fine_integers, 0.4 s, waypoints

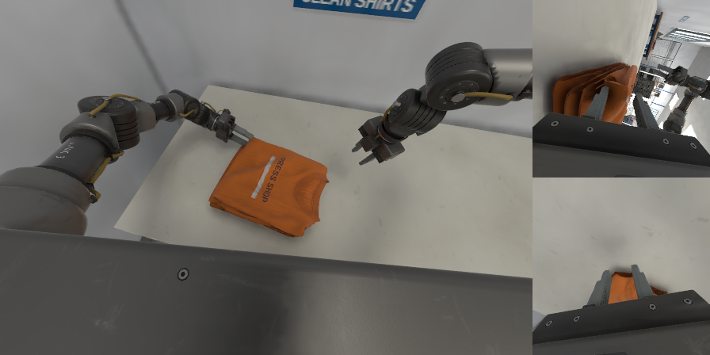R 493 -255 172, 18 10 -98, -87 -45 -21, 36. L 588 116 96, -27 -91 -31, -9 -30 95, 44. Base. Head 5 60. Camera 117 6 642, 50 4 -87, 9 -100 0
49303,-25480,17202,-25279,15348,-1541,3609,58846,11583,9592,18723,-2734,-1952,4427,0,0,0,878,10462

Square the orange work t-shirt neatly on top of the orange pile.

49305,-25496,17195,-25276,15346,-1540,3609,58800,11478,9119,18719,-2733,-1951,3268,0,0,-4,866,10461
